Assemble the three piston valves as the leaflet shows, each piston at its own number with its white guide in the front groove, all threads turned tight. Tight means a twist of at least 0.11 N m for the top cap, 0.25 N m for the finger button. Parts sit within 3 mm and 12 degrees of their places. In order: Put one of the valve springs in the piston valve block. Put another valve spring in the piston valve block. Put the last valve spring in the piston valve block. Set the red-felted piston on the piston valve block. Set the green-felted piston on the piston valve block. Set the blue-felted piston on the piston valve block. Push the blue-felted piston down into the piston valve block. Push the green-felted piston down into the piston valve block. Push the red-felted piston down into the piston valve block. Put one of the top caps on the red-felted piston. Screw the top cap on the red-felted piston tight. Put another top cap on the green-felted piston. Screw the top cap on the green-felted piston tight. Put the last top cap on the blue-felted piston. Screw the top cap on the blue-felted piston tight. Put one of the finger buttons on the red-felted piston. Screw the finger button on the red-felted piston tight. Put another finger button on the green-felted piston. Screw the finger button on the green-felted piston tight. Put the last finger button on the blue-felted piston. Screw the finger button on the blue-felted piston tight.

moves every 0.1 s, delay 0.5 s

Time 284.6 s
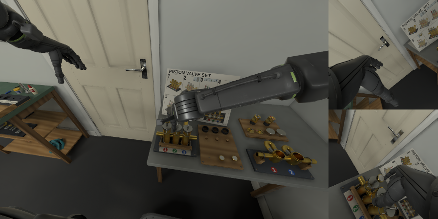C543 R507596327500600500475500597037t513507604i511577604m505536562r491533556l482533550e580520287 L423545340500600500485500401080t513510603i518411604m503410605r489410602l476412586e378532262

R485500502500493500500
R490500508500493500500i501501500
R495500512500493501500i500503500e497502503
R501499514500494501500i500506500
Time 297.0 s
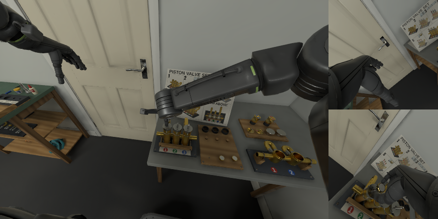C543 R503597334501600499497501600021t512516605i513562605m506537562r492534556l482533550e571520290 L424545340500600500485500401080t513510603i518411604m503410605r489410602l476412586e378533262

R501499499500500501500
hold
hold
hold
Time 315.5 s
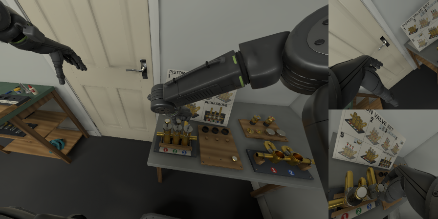C543 R515597332500600500580500561011t512523604i513554605m506538552r491535547l482535543e555514290 L424546340500600500485500401080t513510603i518411604m503410605r489410602l476412586e378533262

Rt500499500i500501500
Rt500498500i500502500
Rt500497500i500503500
Rt500492500i500508500m500499504r500500502l500500502
Rt501487500i500514500m500499505r500499505l500499503
Rm500498507r500500504l500498505
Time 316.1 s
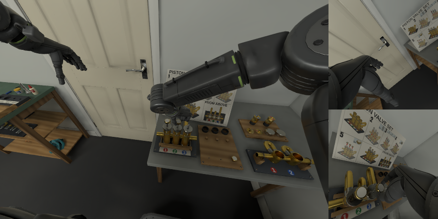C543 R515597332500600500580500561014t512521604i513557605m506539552r492535547l482535543e555514290 L424546340500600500485500401080t513510603i518411604m503410605r489410602l476412586e378533262

Rm499499506r500500503
Rr500500502l500500502
Rm500500503l501500501
Rm500500502r500500502l501500501
hold
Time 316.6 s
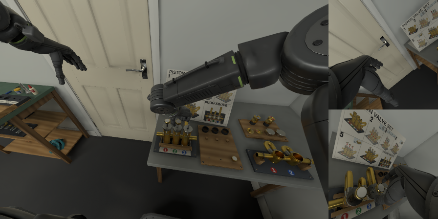C543 R515597332500600500580500561031t512510604i512569605m506537557r492534551l482534546e555515290 L424546340500600500485500401080t513510603i518411604m503410605r489410602l476412586e378533262

R498499497r500500502l500500502
R492498493
R489498487
R491498483500498500500
R495499481500496500500
R497499482500494500500
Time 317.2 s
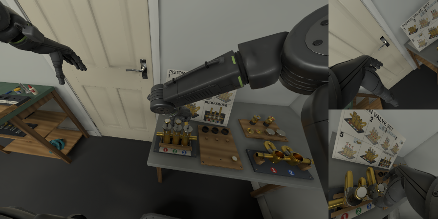C543 R515597332500600500580500561034t512507604i512571605m505536562r492534554l482533549e555515290 L424546340500600500485500401080t513510603i518411604m503410605r489410602l476412586e378533262

R495500484500493500500
R491499488500493500500e499502501
R488499494499494500500i501496500
R487500499499494500500i501495500
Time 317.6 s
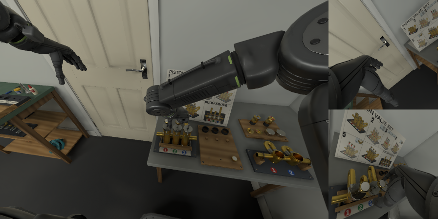C543 R512597329500600500579499562035t512507604i512572605m505536562r492534555l482533550e553513289 L424546340500600500485500401080t513510603i518411604m503410605r489410602l476412586e378533262

R489500505500494500500i502494501
R492500510500493501500i503495501e501508505
R496500514500493501500i503499501
R503500513500493500500i502502500e507502501
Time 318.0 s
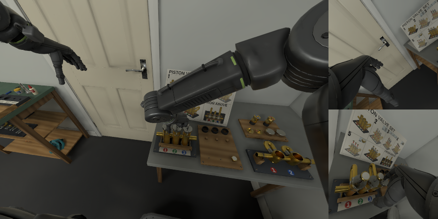C543 R510597324500600501574499567036t512507604i511575605m505536562r492534555l482533550e553513289 L423546340500600500485500401080t513510603i518411604m503410605r489410602l476412586e378533262

R510500509500493500500i501504500e506496497
R514499505501493500500i500506500e507492495
R516499501500494500500i499507500e508490493
R517499497500495500500i499509500e509488492
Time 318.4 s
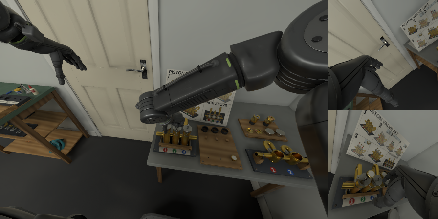C543 R506597326500600500569500572032t512507604i512566605m505536562r492534555l482533550e553515291 L423546340500600500485500401080t513510603i518411604m503410605r489410602l476412586e378533263

R517499492500495500500i498508499e509489491
R513499486500494500500e508490492
R507499484500494500500i498500499
R500499484500494500500i497498500
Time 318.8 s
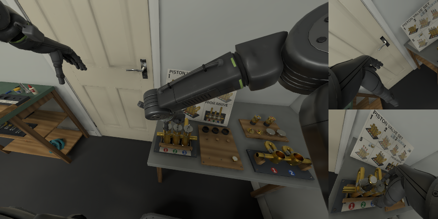C543 R508597329500600500563500578031t512507604i516566606m505536562r492534555l482533550e556513289 L424546340500600500485500401080t513510603i518411604m503410605r489410602l476412586e378533262

R495500486500494500500i498497500
R491500489500494500500i499496501
R490500494500494500500i500495501
R488500499500494500500i502492501
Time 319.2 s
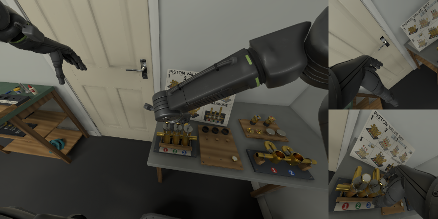C543 R513597326500600500558500582037t512507604i514576605m505536562r492534555l482533550e558509286 L424545339500600500485500401080t513510603i518411604m503410605r489410602l476412586e378533262

R488500504500493500500i503491501
R489500510500493501500i503492501e502508506
R492501515500492501500i503496500e507509506
R501501515500493500500i502501500
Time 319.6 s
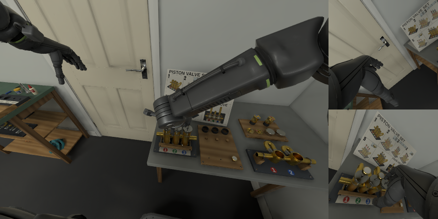C543 R511597323500600500552500585038t512507604i510578604m505536562r492534555l482533550e558508285 L423546340500600500485500401080t513510603i518411604m503410605r489410602l476412586e378533262

R509500511500493500500i501504500
R515499506500493500500i500505500
R517499501500494501500i500506500
R518499497500494500500i499508500
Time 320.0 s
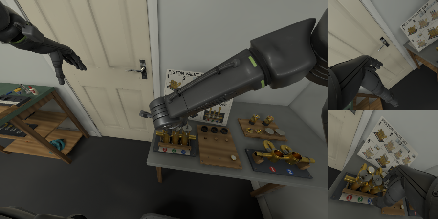C543 R508597325501600500546499589031t512507604i512565605m505536562r492534555l482533550e557510288 L423545340500600500485500401080t513510603i518411604m503410605r489410602l476412586e378533263

R518499492500495500500i498508500
R515499487500495500500i496503500e518500496
R509499484500495500500i497499500e515503499
R501500484500494500500i497497500e512506502
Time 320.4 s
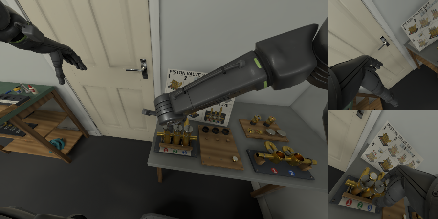C543 R510597328500600500538500592031t512507604i516565605m505536562r492534555l482533550e563511286 L424546340500600500485500401080t513510603i518411604m503410605r489410602l476412586e379533262

R495500487500494500500i498496500e507506503
R491500490500494500500i499495500
R489500494500494500500i500494500
R488499499500493500500i502493500
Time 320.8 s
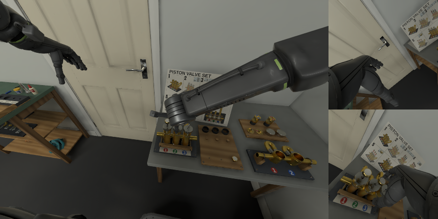C543 R515597325500600500532500595037t512507604i514577605m505536562r492534555l482533550e569511285 L424545339500600500485500401080t513510603i518411604m503410605r489410602l476412586e378533262

R487500505500493500500
R489500511500493500500i502499500
R496500513500493500500i502502501
R504500513500493501500i502505501e512509502
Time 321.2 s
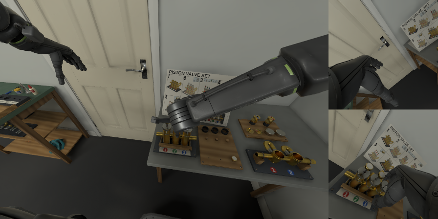C543 R514597322500600500526500597036t512507604i510575605m505536562r492534555l482533550e570512286 L423546340500600500485500401080t513510603i518411604m503410605r489410602l476412586e378533262

R511500511500493501500i501507501e518511501
R515500508500494501500i499508500e522513500
R518500504500494500500i498509500e523511498
R519500499500495500500i498508500
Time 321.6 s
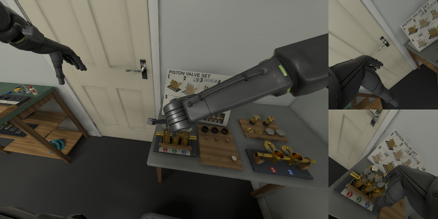C543 R510597324501600500519500598031t512507604i512565605m505536562r492534555l482533550e569513287 L423546340500600500485500401080t513510603i518411604m503410605r489410602l476412586e378533262

R517500493500495500500i498503500
R512499488501495500500i497499500
R506499485500494500500i497497499
R501499485500494500500i498496499
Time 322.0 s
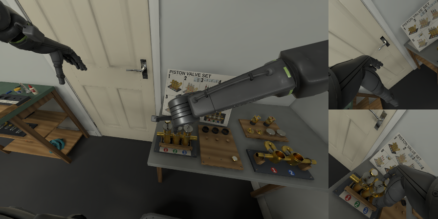C543 R512597327500600500510500599033t512507604i516570606m505536562r492534555l482533550e577517287 L424546340500600500485500401080t513510603i518411604m503410605r489410602l476412586e379533262

R497500487500494500500i500495500
R493500490500494500500i501494500
R489500494500493500500i502494501
R486500499500493500500i503494501
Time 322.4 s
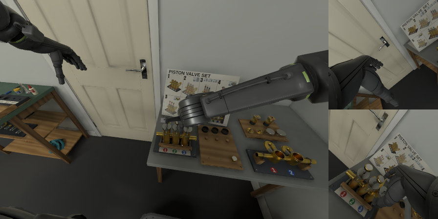C543 R517597325500600500504500600037t512507604i512577605m505536562r492534555l482533550e581517284 L423545340500600500485500401080t513510603i518411604m503410605r489410602l476412586e377533262

R485500502500493500500
hold
Ri501503500
Ri501504500
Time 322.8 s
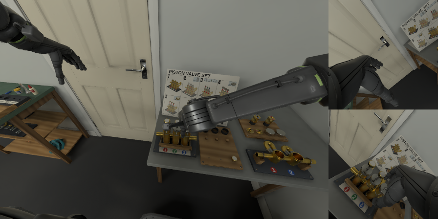C543 R516597322500600500498500600036t512507604i510574604m505536562r492534555l482533550e582517284 L423545340500600500485500401080t513510603i518411604m503410605r489410602l476412586e377533262

Ri500505500
Ri500506500
R501500500i499506500
R500500505500498500500i499507500
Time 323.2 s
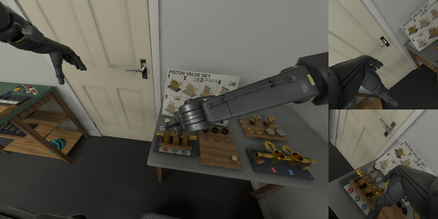C543 R513597322501600500492500600032t512507604i513567605m505536562r492534555l482533550e581517285 L423546340500600500485500401080t513510603i518411604m503410605r489410602l476412586e378533262

R500499509500496500500
R503500513500495500500i498509499
R507500514500495500500
R512500511500495500500i497509499e510501496
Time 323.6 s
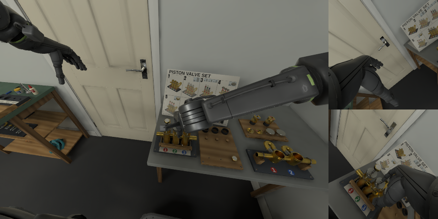C543 R513597322500600500491500600032t512507604i514568606m505536562r492534555l482533550e581518285 L423546340500600500485500401080t513510603i518411604m503410605r489410602l476412586e378533262

R516499507500495500500i497507499
R517499501500494501500i497502500
R515499495501494500500i499497500
R512499491501494500500i501495501
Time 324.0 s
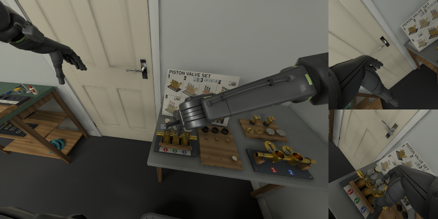C543 R513597325500600500486500599033t512507604i515569606m505536562r492534555l482533550e583519286 L424546340500600500485500401080t513510603i518411604m503410605r489410602l476412586e378533263

R509499488500494500500i501495500
R504500487500494500500i502494501
R500500486500494500500i502493501
R494500487500493500500i502491501
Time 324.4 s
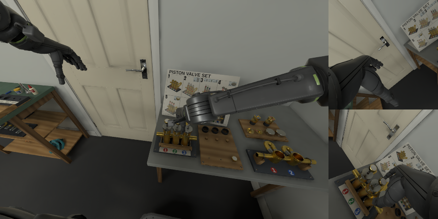C543 R517597327500600500480500598037t512507604i511578605m505536562r492534555l482533550e587519282 L424546340500600500485500401080t513510603i518411604m503410605r489410602l476412586e378533262

R490500490500493500500i503491500
R486500496499493500500i504493500
R485500502499493500500
R489500508500493500500i501502500e492499504
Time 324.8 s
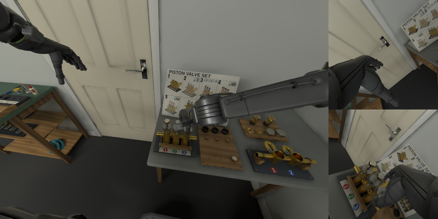C543 R520597324500600500473500596037t512507604i511577605m505536562r492534555l482533550e591519280 L423546340500600500485500401080t513510603i518411604m503410605r489410602l476412586e378533262

R495500511500493501500i500505500
R501499513501494501500i499506500
R506499514500494500500i498507500
R512499513500495500500i498508500
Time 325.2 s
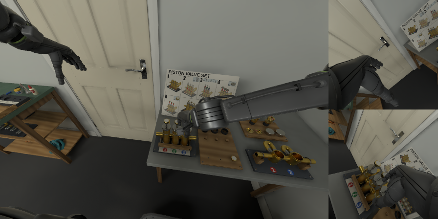C543 R516597322500600500466500594032t512507604i513566605m505536562r492534555l482533550e589519282 L423546340500600500485500401080t513510603i518411604m503410605r489410602l476412586e378533262

R517500511500495500500i498508500
R520500504500495500500i497503500
R519500497500494500500i498500500
R514499490501494500500i499497500
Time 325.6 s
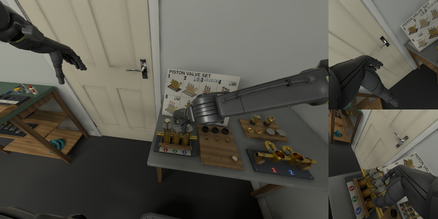C543 R514597326500600500459500591032t512507604i515566605m505536562r492534555l482533550e589519282 L424545340500600500485500401080t513510603i518411604m503410605r489410602l476412586e378533262

R509499486501494500500
R503499484500494500500i501497500
R499500484500494500500i501497500e503497496
R493500486499494500500i502497500
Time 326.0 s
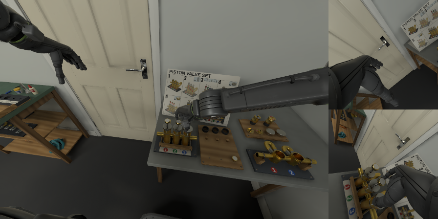C543 R519597329500600500453500588036t512507604i513576605m505536562r492534555l482533550e593520279 L424545340500600500485500401080t513510603i518411604m503410605r489410602l476412586e378533262

R488500490500493500500i503497501
R483500495500493500500
R483500502500493500500
R487500509500494500500i500502500
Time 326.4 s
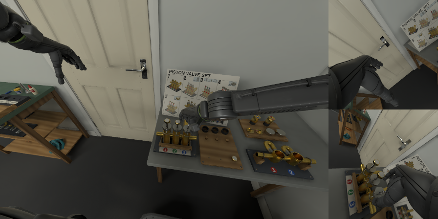C543 R522597325500600501447500585035t512507604i511573605m505536562r492534555l482533550e597520276 L423545340500600500485500401080t513510603i518411604m503410605r489410602l476412586e378533262

R492500515500494500500
R499499518500494500500
R504499518500494500500i499502500
R505499513
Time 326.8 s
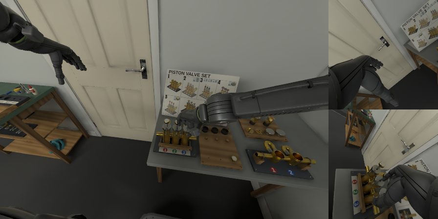C543 R518597322500600501441500581033t512507604i513569606m505536562r492534555l482533550e594520278 L423546340500600500485500401080t513510603i518411604m503410605r489410602l476412586e378533262

hold
hold
hold
Ri500499500
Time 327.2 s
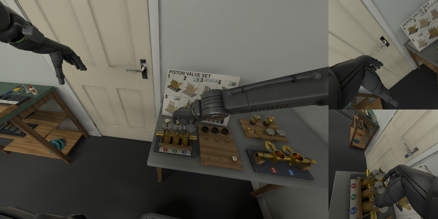C543 R516597327500600500435500576034t512507604i513571606m505536562r492534555l482533550e592520280 L423546340500600500485500401080t513510603i518411604m503410605r489410602l476412586e378533262

hold
R499500501t500505500i500496500
R495502505i500491500e492500506
R494503507t500505500i500491500e490501507
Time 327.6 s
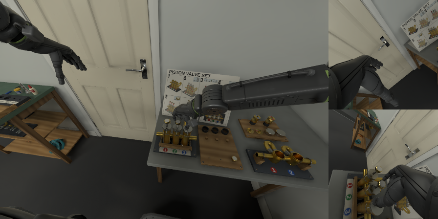C543 R516597330500600500433500574034t512507604i512572606m505536562r492534555l482533550e592520281 L423546340500600500485500401080t513510603i518411604m503410605r489410602l476412586e378533262

R495502505t500504500i500495500
R498501502t500504500i500498500
Rt500504500
Rt500502500i500496499
Rt501506499i501491498m500500498r500500499l500500498
Rt500501500i500500499m500501500r500500501l501500500
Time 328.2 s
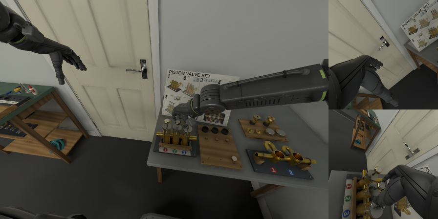C543 R515598332500600500433500574025t513512604i513563606m505536562r492534555l482533550e589520282 L423546340500600500485500401080t513510603i518411604m503410605r489410602l476412586e378533262

Ri500503500m500500501
Rt499499501i499502501m500500501r500500501l500500501
Rt500504500i500497501
Rt500505500
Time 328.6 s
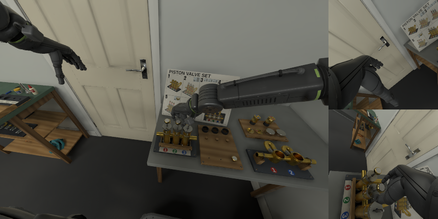C543 R514598332500600500433500574020t513516604i513561605m505536562r492534555l482533550e589520282 L423545340500600500485500401080t513510603i518411604m503410605r489410602l476412586e378533262

Rt500506500i500495500
Rt500505500i500494500
Rt500504500i500494500
Rt500503499i500496499
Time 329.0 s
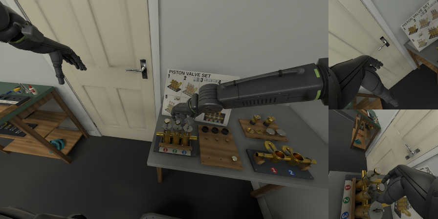C543 R514598332500600500433500574019t513517605i513561605m505537562r492534556l482533550e589520282 L423546340500600500485500401080t513510603i518411604m503410605r489410602l476412586e378533262

Rt502523491i504477490m500500498r500500498l501500498
Rt505539479i508462477m500500497
Rt507546469i510457467r500500497
Rt507545470i509458468m500500497l501500498
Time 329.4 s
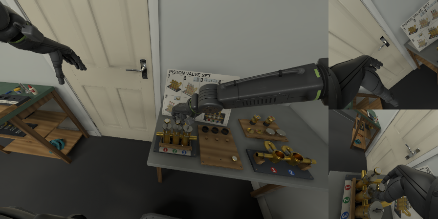C543 R514598332500600500433500574011t513523605i513556606m505536562r492534556l482533550e589520282 L423546340500600500485500401080t513510603i518411604m503410605r489410602l476412586e378533262

Ri510456467r500500498
Rt509542472m500500497r500500498l500500498
R500498499500503501500i511453466r500500498l500500498
R500498499500508501500
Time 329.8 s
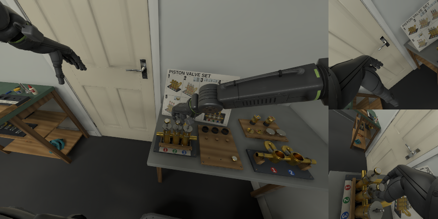C543 R514598332500600500433500574007t512525604i513555605m505537560r492534554l482533549e589520282 L423546340500600500485500401080t513510603i518411604m503410605r489410602l476412586e378533262

R500498498500512500500m500500498r500500498l500500498
R500499497500514500500
R499499497500518500500
R499499498501523500500t507539473m500501498r500501498l500501499
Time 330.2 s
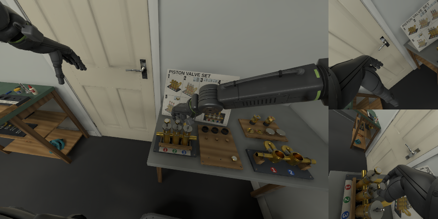C543 R514598332500600500434500575006t512528603i513557605m505537557r492534551l482533546e589520283 L423545340500600500485500401080t513510603i518411604m503410605r489410602l476412586e378533262

R499498499501528500500e485496506
R499498499500530500500
R499498499500530500500
R499499499500530500500
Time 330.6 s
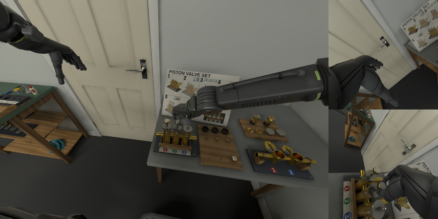C543 R515598332500600500446500584005t513530603i512559605m505537555r492534549l482533544e588520283 L423546340500600500485500401080t513510603i518411604m503410605r489410602l476412586e378533262

R500499500501530500500t506538474i512451465r499501499l500501499
R500499500501531500500e474495508
R500499500500531500500
R500498500500531500500
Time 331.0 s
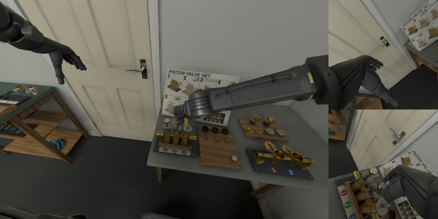C543 R514598332500600500475500597006t513530603i512559605m505538553r492535548l482534544e583519285 L423545340500600500485500401080t513510603i518411604m503410605r489410602l476412586e378533262

R500498500500531500500
R501498500500530500500
R501499500500526499500t514538474r500501500e475497505
R501498500500520499500e477494502
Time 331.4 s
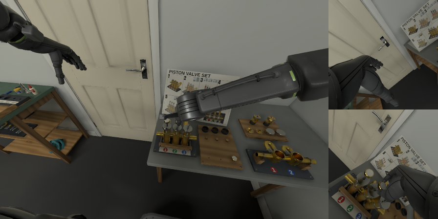C543 R514598332500600500510500600006t509530603i513559604m505538553r491535547l482535543e576518288 L423545340500600500485500401080t513510603i518411604m503410605r489410602l476412586e378533262

R501498500500514499500e480492500
R501498499500511500500t516538474i510453467e483492498
R501498499500510500500
R501499499500498500500t517538473e502503501
